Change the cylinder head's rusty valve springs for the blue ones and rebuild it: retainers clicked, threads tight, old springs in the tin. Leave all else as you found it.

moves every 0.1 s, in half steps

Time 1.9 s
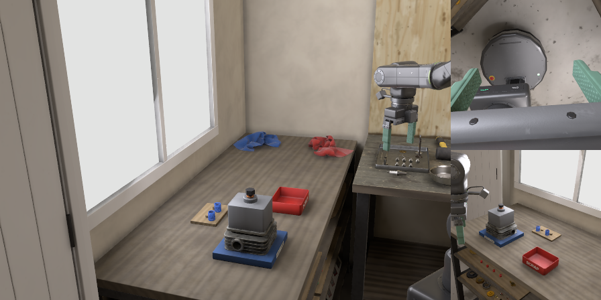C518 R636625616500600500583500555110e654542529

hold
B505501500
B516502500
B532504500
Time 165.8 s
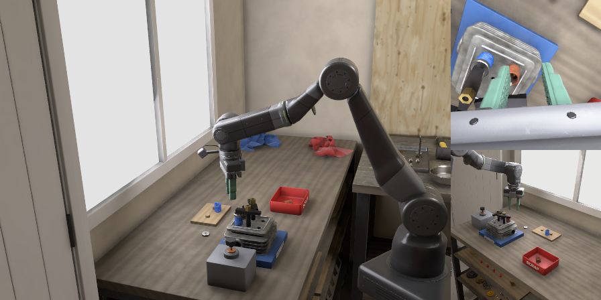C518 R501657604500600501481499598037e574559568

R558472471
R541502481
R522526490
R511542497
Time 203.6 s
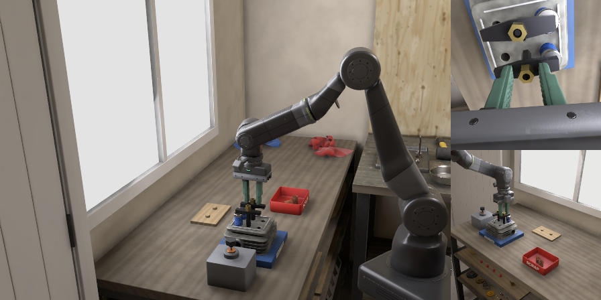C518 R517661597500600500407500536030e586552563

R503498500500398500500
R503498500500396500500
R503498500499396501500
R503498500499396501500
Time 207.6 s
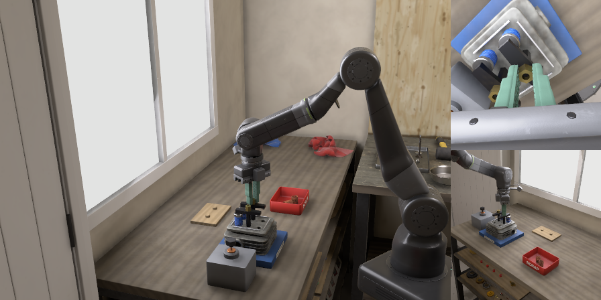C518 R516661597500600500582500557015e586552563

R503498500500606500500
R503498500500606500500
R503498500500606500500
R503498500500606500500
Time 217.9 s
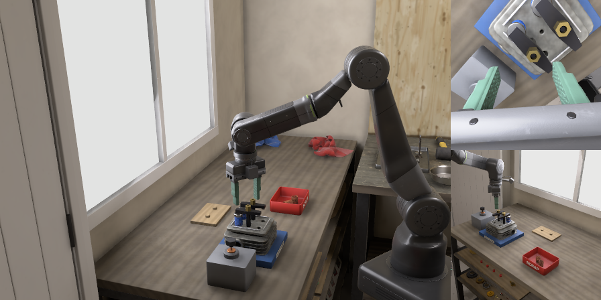C518 R511653582500600501582500557062e588551557

R491500468499394499500
R491502468499392499500
R488504468499392501500
R490506467499392501500
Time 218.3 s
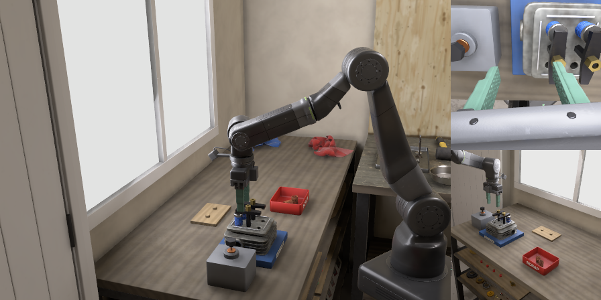C518 R508654575500600500516500599062e587551554

R491508468500394500500
R490510467500394500500
R488512468500392500500
R490510469500392500500
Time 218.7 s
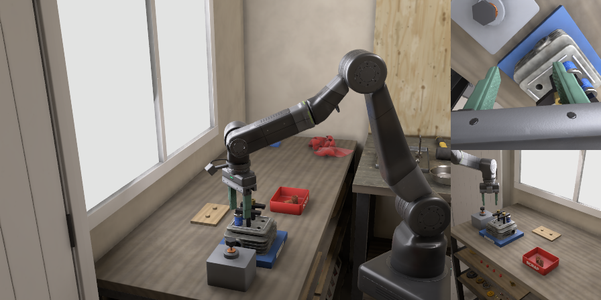C518 R505656568500600500440500580062e584552552

R490510469500392500500
R490510467500392500500
R490512467500394500500
R490510467499394501500
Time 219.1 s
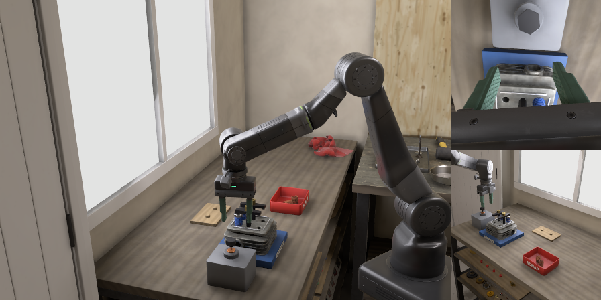C518 R502659561501600500401500512062e581554549

R488510468499392501500
R490510469500392500500
R490512469500398500500
R491510471500404500500
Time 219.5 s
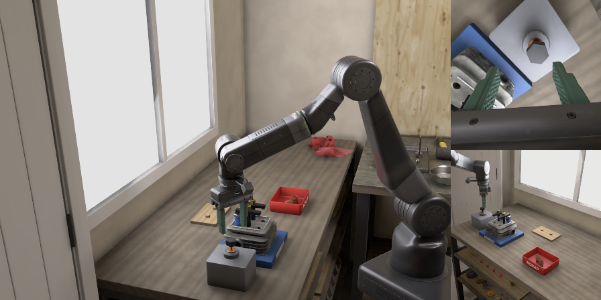C518 R499662554500600500422500438062e579556546

R493506478499422501500
R496504486499448501500
R498502493500472500500
hold
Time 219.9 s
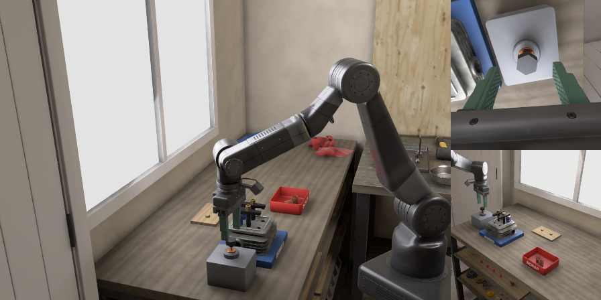C518 R498663550500600500455500411062e577556544

R503498500500498500500
R503498500
hold
R501506501
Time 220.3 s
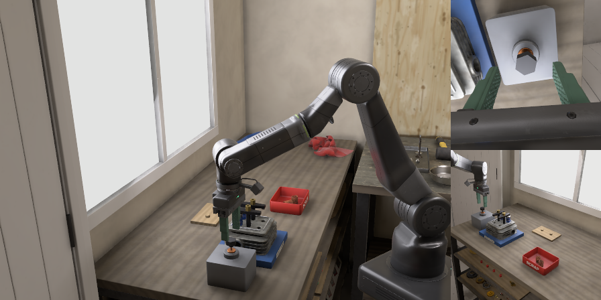C518 R498663550500600500456500410062e577556544

R503516503
R503528500
R503540500
R503546500
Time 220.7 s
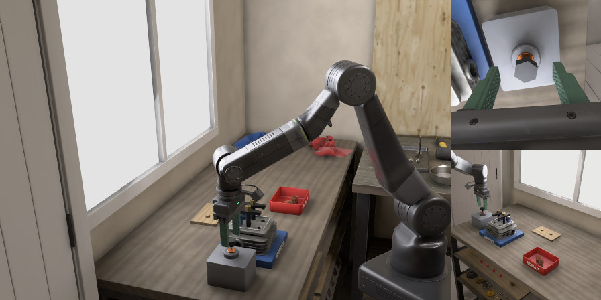C518 R498669550500600500456500410062e574558544

R501546501
R501540501
R501534501
R503522500
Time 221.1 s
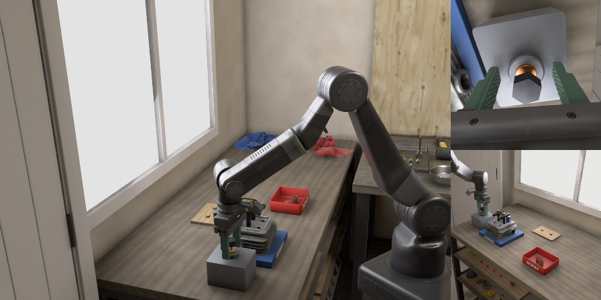C518 R498678550500600500456500410062e570561543

hold
hold
hold
R501498501500500500460
R501498501500500500460
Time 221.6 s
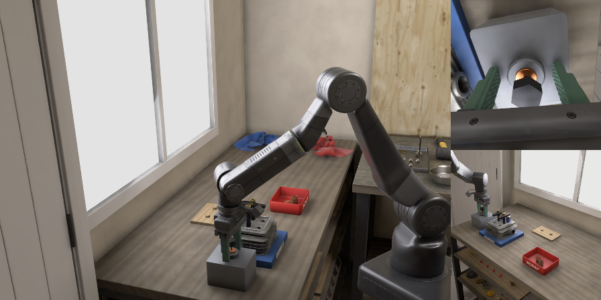C518 R498679550500600500456500410062e569562543

R501498501500500500460
R503500500499500501460
R503500500499500501490
R501500499500500500490
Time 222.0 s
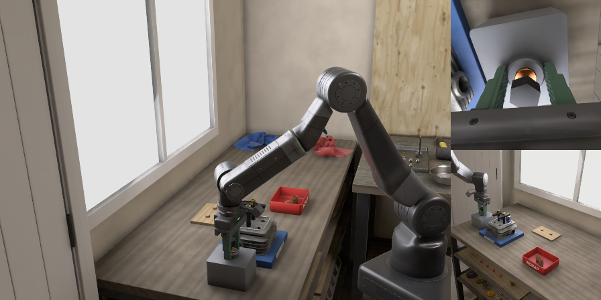C518 R498679550500600500456500410043e569561543

R501500499500500500490
hold
hold
hold
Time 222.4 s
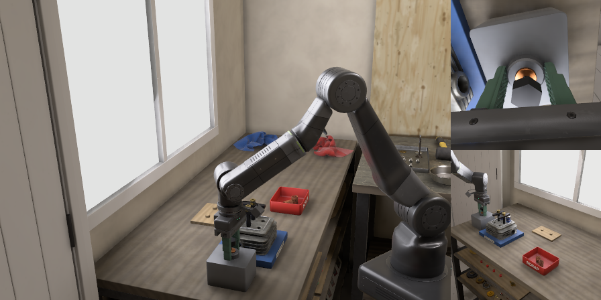C518 R498679550500600500456500410043e569562543

hold
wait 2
R501494501
R501488501
R501480501
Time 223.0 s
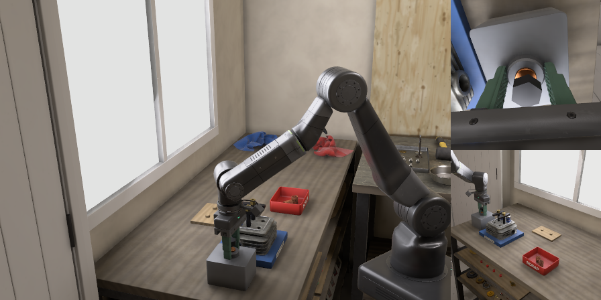C518 R498678550500600500456500410043e570561543

R501470501
R505448510
R510428519
R513410525
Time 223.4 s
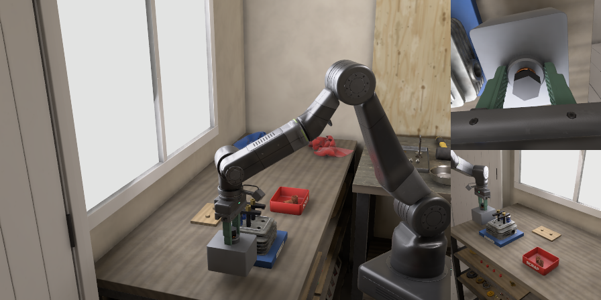C518 R499666553500600500456500410043e575558545

R513398530
R515394532
R515396535
R517406542
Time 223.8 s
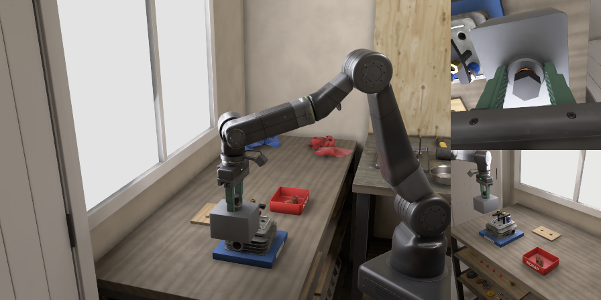C518 R502644560500600500456500410043e586551549

R521418551
R528436571
R536454589
R540470597
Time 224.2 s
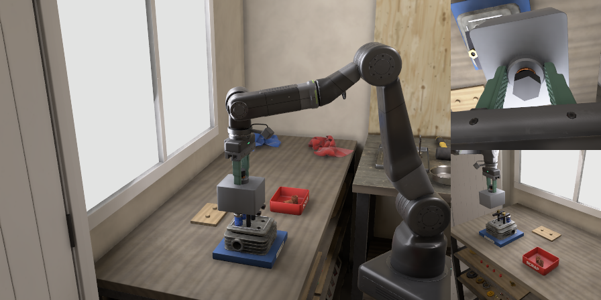C518 R507633574500600500456500410043e594548554

R538482593
R531498576
R524514554
R516530530
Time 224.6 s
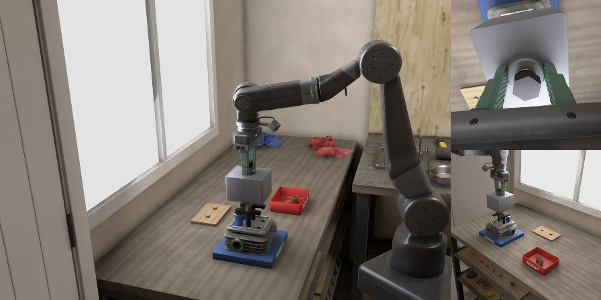C518 R514633591500600500456500410043e597547558

R508538512
R503542503
R503542500
R503540500
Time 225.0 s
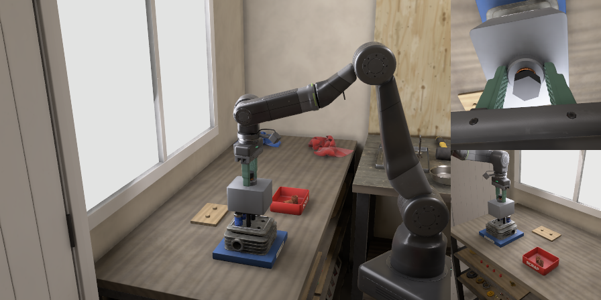C518 R514643592500600500456500410043e594549559

R503538500
R503534500
R503526500
R503512500
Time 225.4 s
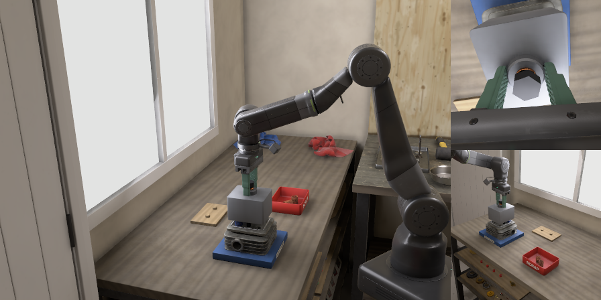C518 R514650592500600500456500410043e591550560

hold
hold
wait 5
R503500500
R503506500500502500500
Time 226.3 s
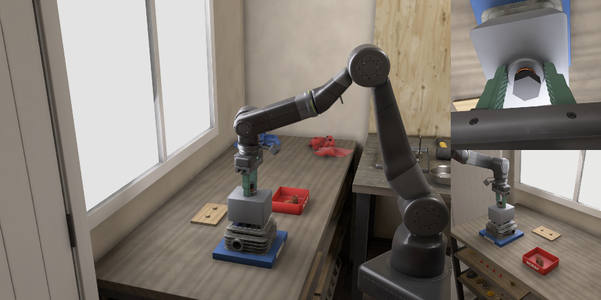C518 R514651592500600500455500410043e591550560

R504512498
R504512498
R503512500
R503512500
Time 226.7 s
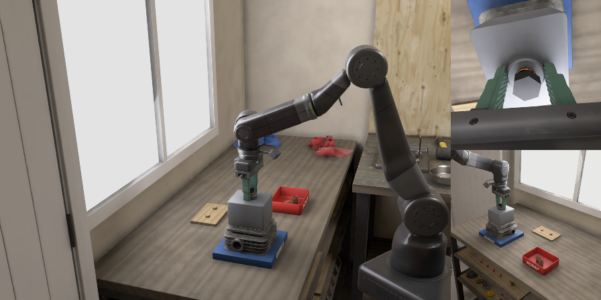C518 R514654592500600500455500411043e589550560

R503510500
R503508500
hold
hold
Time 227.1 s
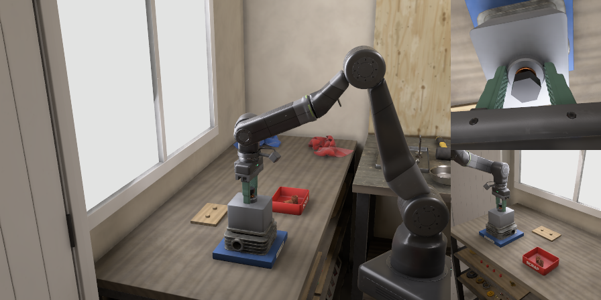C518 R514656592500600500455500411043e588551561

hold
R503498500500500500512
hold
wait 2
R503498500500502500500
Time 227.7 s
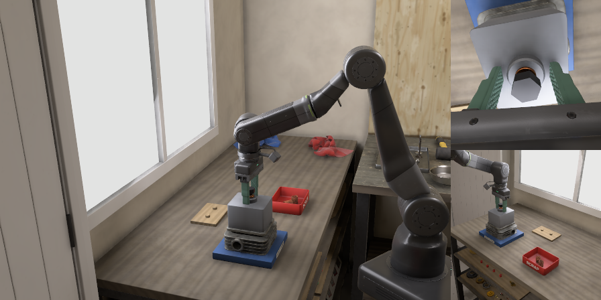C518 R514656592500600500455500411055e588551561

R503496500500508500500
R503490500500516500500
R503482500500526500500
R503478500500532500500
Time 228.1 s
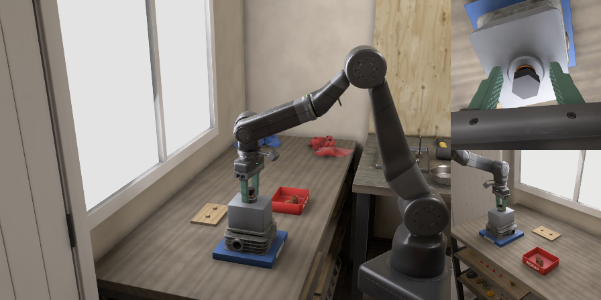C518 R514654592500600500445500417055e589551560

R503478500499534501500
R503482500499528501500
R503488500500520500500
R501492501501512499500
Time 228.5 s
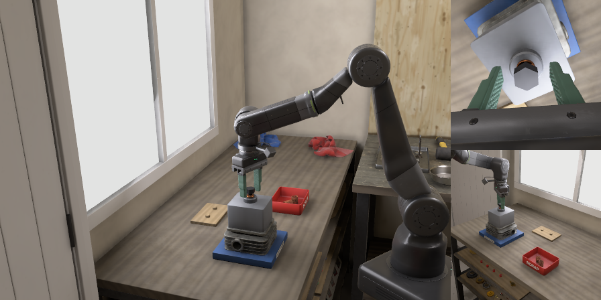C518 R514651592500600500428500430055e591550560

R501496501500508500500
hold
hold
R503498500501500501460
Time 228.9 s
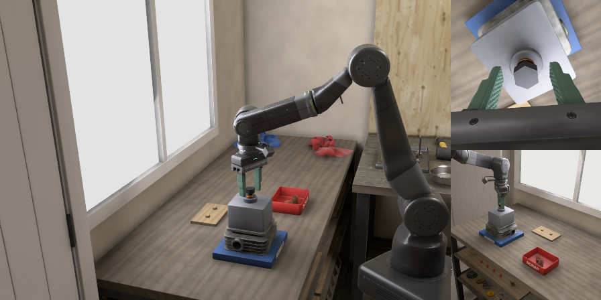C518 R514650592500600500426500433055e591550560

R503498500501500501460
R503498500500500500460
hold
R503500500500500500464
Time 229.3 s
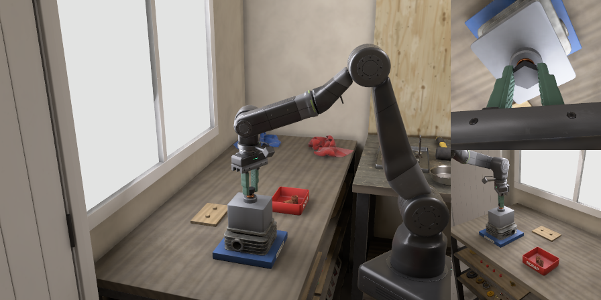C518 R514650592500600500426500433025e591550560

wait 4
R503500500
hold
hold
R503500500500544500500
R503500500500586500500
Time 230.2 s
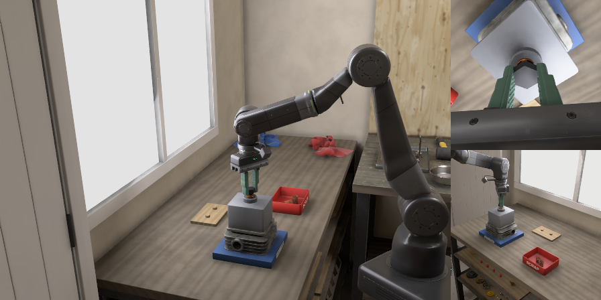C518 R514650592500600500418500443025e591550560

R503500500500602500500
R503500500500604500500
R503500500500606500500
R503500500500606500500
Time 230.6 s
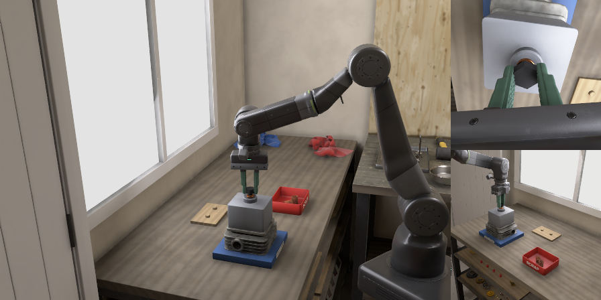C518 R514650592500600500401500517025e591550560

R503500500500604500500
R503500500500604500500
R503500500500604500500
R503500500500604500500
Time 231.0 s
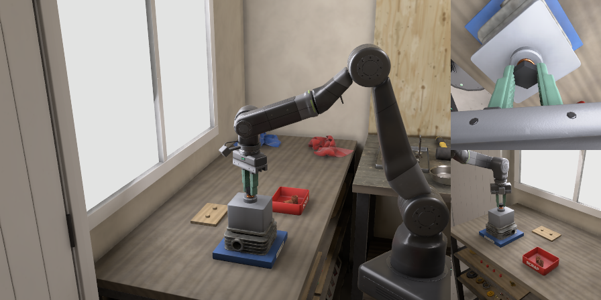C518 R514650592500600500442500581025e591550560

R503500500500606500500
R503500500500606500500
R503500500500604500500
R503500500500604500500
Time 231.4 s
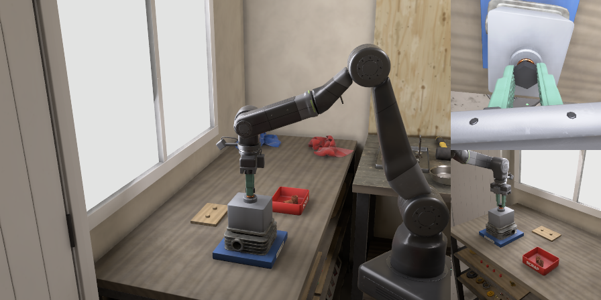C518 R514650592500600500526500597025e591550560

R503500500500604500500
R503500500500606500500
R503500500500606500500
R503500500500604500500
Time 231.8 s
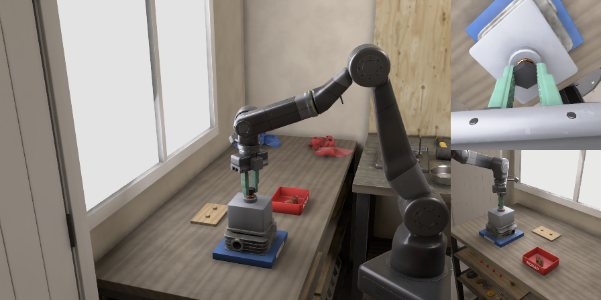C518 R514650592500600500587500550025e591550560

R503500500500604500500
R503500500500604500500
R503500500500604500500
R503500500500606500500
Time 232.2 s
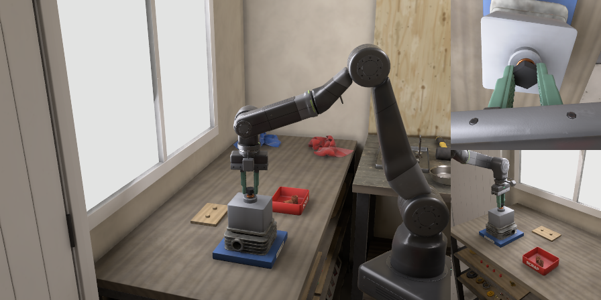C518 R514651592500600500597500474025e591550560

R503500500500606500500
R503500500500604500500
R503500500500604500500
R503500500500604500500
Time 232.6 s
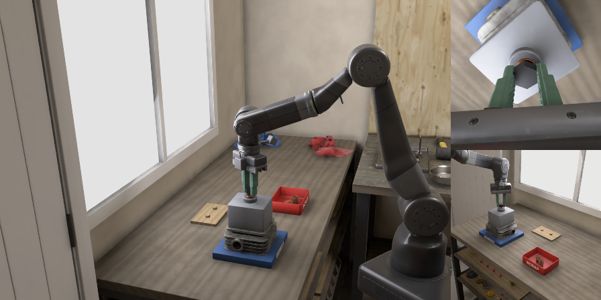C518 R514651592500600500550500414025e591550560

R503500500500604500500
R503500500500598500515
R503500500500562500500
R503500500500522500500
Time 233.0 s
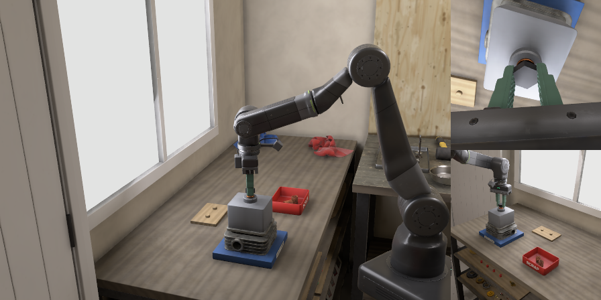C518 R514651592500600500496500400031e591550560

hold
hold
hold
R503498500500492500500
R503498500500456500500
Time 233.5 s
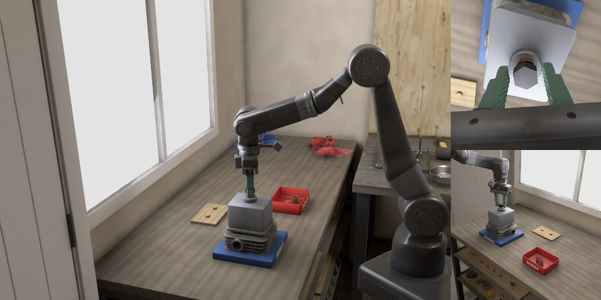C518 R514651592500600500498500400040e590550560

R503498500500416500500
R503498500500396500500
R501498501500392500500
R501498501500392500500
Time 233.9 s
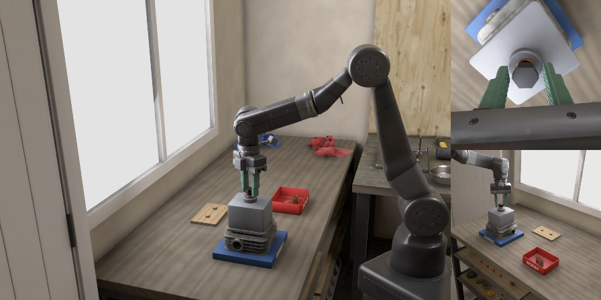C518 R514651592500600500563500423040e590550560

R503498500499394501500
R503500500499394501500
R503500500500392500500
R503498500500392500500
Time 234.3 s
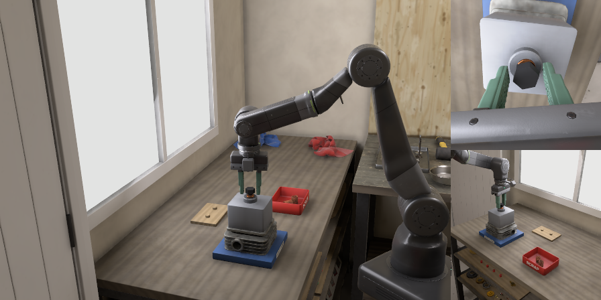C518 R514651592500600500600500492040e590550560

R503498500500392500500
R503498500500392500500
R503498500500394500500
R503498500500394500500
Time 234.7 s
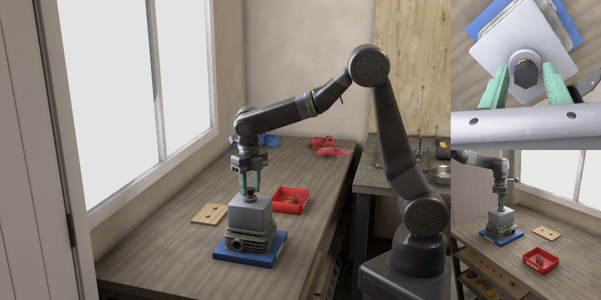C518 R514651592500600500581500559040e591550560

R503498500500392500500
R503500500500392500500
R501500501500392500500
R501498501500392500500
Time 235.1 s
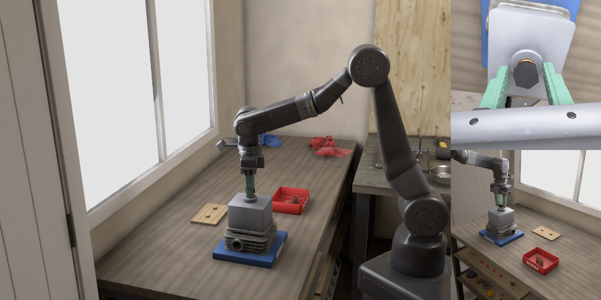C518 R514651592500600500504500600040e590550560

R503498500500394500500
R503498500499394501500
R503498500499392501500
R503498500501392501500
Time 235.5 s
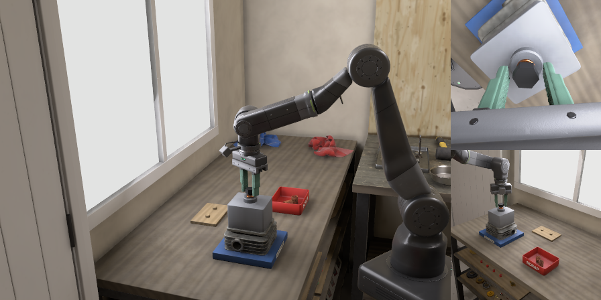C518 R514651592500600499431500572040e591550560

R503500500501392501500
R503500500500392500500
R501498501500394500500
R503498500500394500500
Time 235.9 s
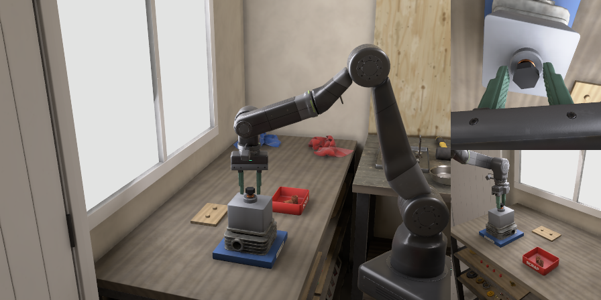C518 R514651592500600500400500500040e591550560

R503498500500400500500
R503498500500436500500
hold
hold
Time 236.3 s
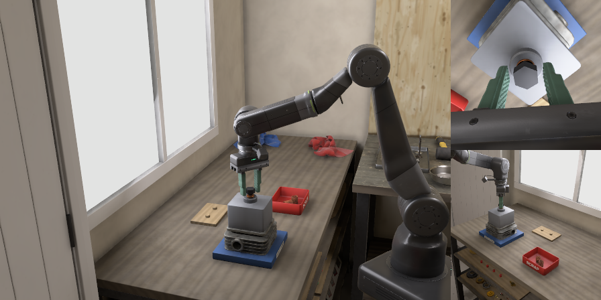C518 R514651592500600500411500454040e590550560

R503500500500500500460
hold
hold
hold
hold
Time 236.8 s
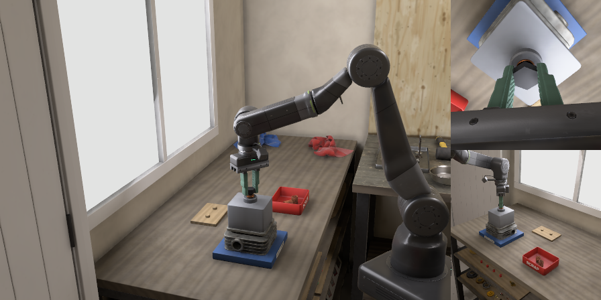C518 R514651592500600500411500454025e590550560

hold
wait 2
R503498500501544501500
R503498500501590501500
R503498500500608500500
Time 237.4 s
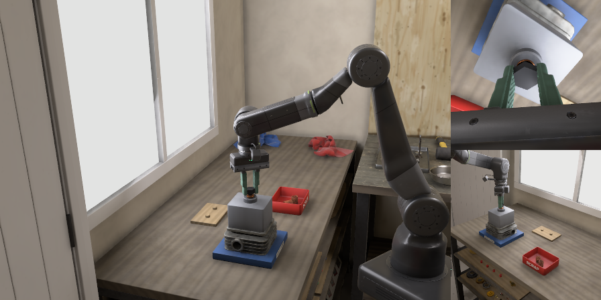C518 R514651592500600500401500484025e590550560

R503498500500608500500
R503498500501606501500
R503498500501606501500
R503498500500608500500
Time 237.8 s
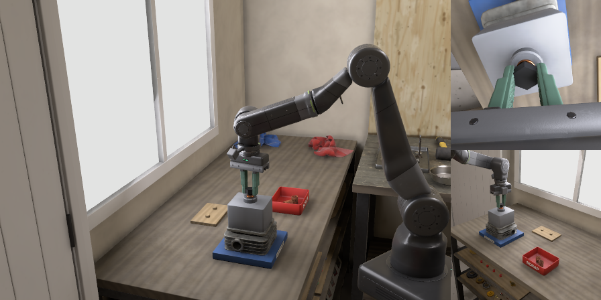C518 R514651592500600500414500552025e590550560

R503498500500608500500
R503498500500608500500
R503498500500608500500
R503498500500608500500
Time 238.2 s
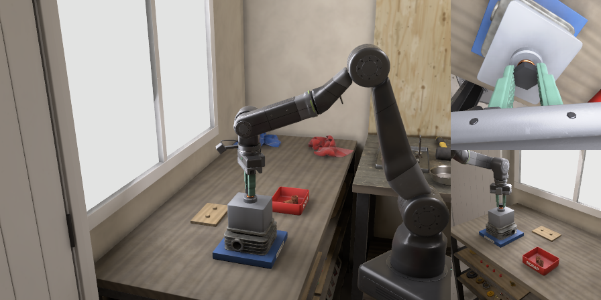C518 R514651592500600500479500598025e590550560

R503498500500608500500
R503498500500608500500
R503498500500606500500
R503498500500606500500
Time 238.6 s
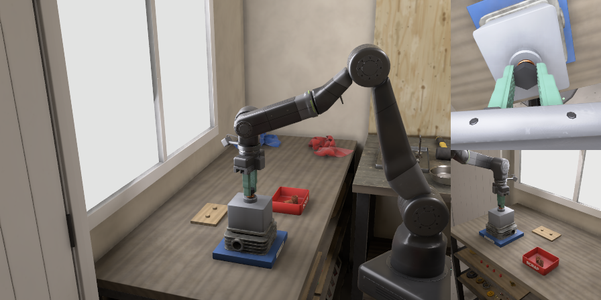C518 R514651592500600500563500577025e591550560

R503498500500608500500
R503498500500608500500
R503498500500608500500
R503498500500608500500
